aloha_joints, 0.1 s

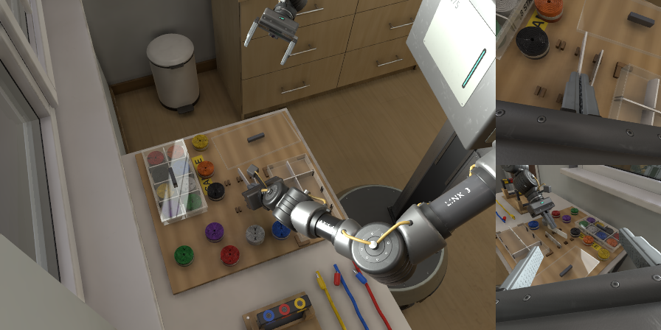R joints 46 81 -88 112 9 22 -138, 468 -329 1012, 54 79 -27, 83 -47 30, 110. L joints 57 21 -95 75 -24 -6 -120, 565 4 799, 24 -65 -72, -94 -35 0, 2. Torso joints 820. Base. Camera 676 609 1852, -9 -54 -83, -99 16 0
[1.000, 0.358, -1.661, 1.308, -0.414, -0.098, -2.101, 0.01, 0.809, 1.411, -1.531, 1.960, 0.163, 0.380, -2.414, 1.00, 0.820, 0.000, 0.000, 0.000]

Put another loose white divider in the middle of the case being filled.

[0.944, 0.419, -1.623, 1.507, -0.356, -0.355, -1.991, 0.00, 0.809, 1.411, -1.531, 1.960, 0.163, 0.380, -2.414, 1.00, 0.820, 0.000, 0.000, 0.000]
